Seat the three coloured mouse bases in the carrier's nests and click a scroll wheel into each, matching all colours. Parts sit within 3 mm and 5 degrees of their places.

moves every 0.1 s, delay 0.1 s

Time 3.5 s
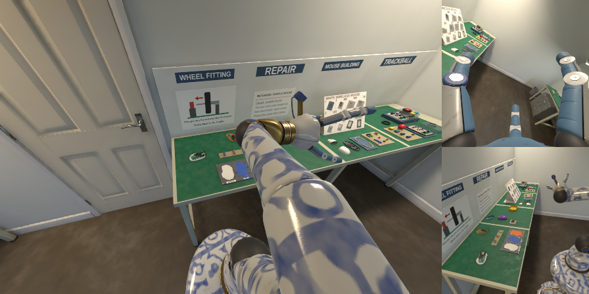C541 R579557331598507517518490402142t500418647i571541647m429541647e521540240

hold
B502497498
B508490494
B515479489
B522469484
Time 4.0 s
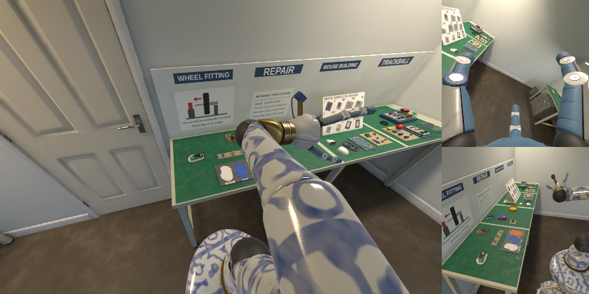C541 R579557331598507517518490402142t500418647i571541647m429541647e521540240

B528461479
B533454476
B536449474
B537447472
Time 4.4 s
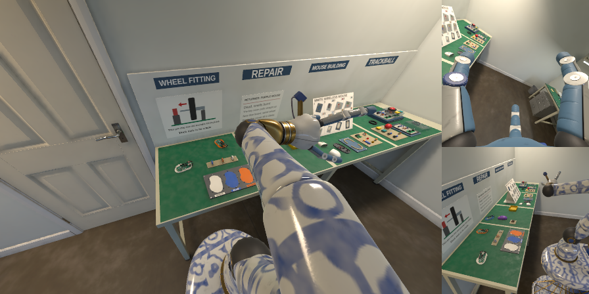C541 R579557331598507517518490402142t500418647i571541647m429541647e520540237

B537447471
B536450473
B533454476
B528461479
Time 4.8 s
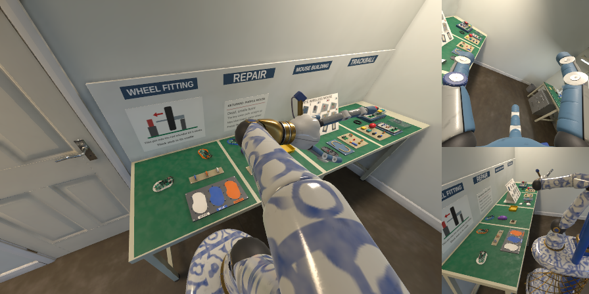C541 R579557331598507517518490402142t500418647i571541647m429541647e520540237

B522469483
B516478488
B508489494
hold
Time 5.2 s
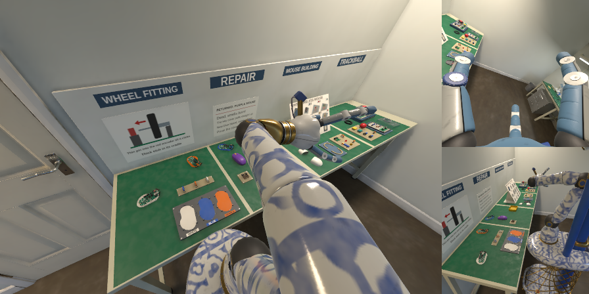C542 R579557331598507517518490402142t500418647i571541647m429541647e521540239

hold
hold
hold
hold
